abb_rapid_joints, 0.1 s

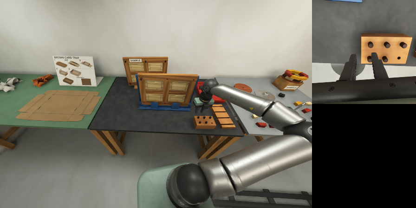R joints 90 65 92 117 111 -81 29, 417 -233 137, 1 -3 -100, -6 -100 3, 29. Torso joints 514. Base. Head -9 47. Camera 11 137 705, 67 -11 -73, -16 -99 0
MoveAbsJ [90.2,65.4,91.8,116.6,111.2,-81.2,28.5], vmax, fine, tool0;
g_MoveTo 28.5;
Set_torso [514.1];
Set_base [0.0,0.0,0.0];
Set_head [-9.1,46.9];

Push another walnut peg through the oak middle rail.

MoveAbsJ [86.3,66.2,87.0,108.5,114.1,-88.4,22.7], vmax, fine, tool0;
